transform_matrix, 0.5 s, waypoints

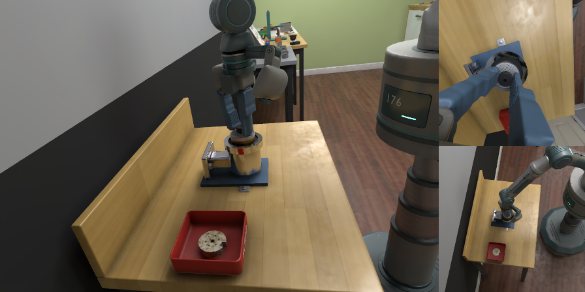R 616 6 130, -2 -1 -100, -52 86 0, 25. Base. Camera 797 567 389, -18 -88 -45, -96 26 -14
matrix: -0.856 -0.517 -0.019 0.616 -0.517 0.856 -0.009 0.006 0.021 0.002 -1.000 0.130; gripper: 0.025
base: 0.000 0.000 0.000

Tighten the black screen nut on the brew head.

matrix: -0.821 0.572 -0.007 0.630 0.572 0.821 0.002 0.006 0.007 -0.003 -1.000 0.129; gripper: 0.000
